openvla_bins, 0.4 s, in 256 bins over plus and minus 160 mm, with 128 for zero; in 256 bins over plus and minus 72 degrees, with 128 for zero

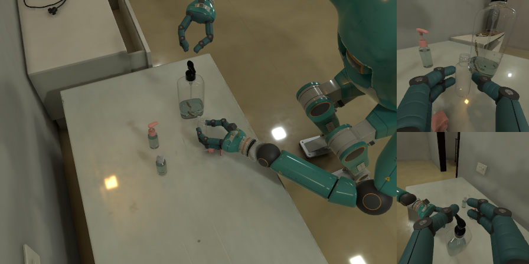R -19 -253 1083, -24 94 -22, -97 -25 -2, 14, tips 0 -15 146, 12 15 147, -12 15 147. L 21 -12 1211, -80 -35 49, 57 -67 47, 28, tips 0 24 145, 12 -21 147, -12 -21 147. Camera 1455, 0 -58 -81

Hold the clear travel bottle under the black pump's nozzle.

128 128 128 128 128 128 0 128 134 128 128 123 128 128 123 128 128 117 112 128 128 128 20 128 118 125 128 136 126 128 136 126
